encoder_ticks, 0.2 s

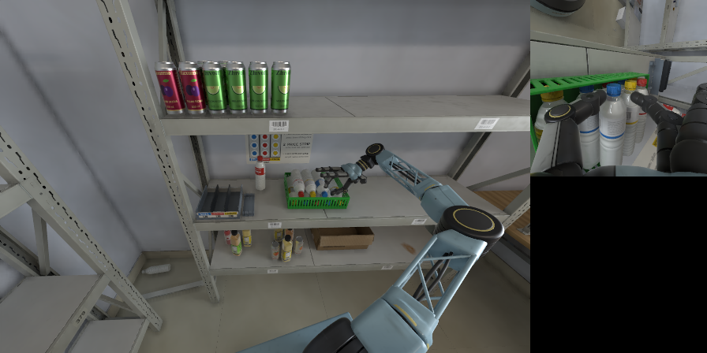R joints 78 78 86 71 -28 93 -84, 668 -361 1057, 4 75 -66, 18 64 75, 40, tips 0 -33 176, 30 125 157, 0 31 178, -30 124 157. Torso joints 480. Base. Head -15 34. Camera 25 179 1651, 80 -22 -56, -27 -96 0
2935,2930,3027,2854,1730,3110,1088,40,0,-33,176,30,125,157,0,31,178,-30,124,157,480,0,0,2048,1872,2436

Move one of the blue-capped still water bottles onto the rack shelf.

2935,2929,3012,2883,1712,3079,1090,40,0,-33,176,30,124,157,0,32,178,-30,124,157,480,0,0,2048,1872,2436
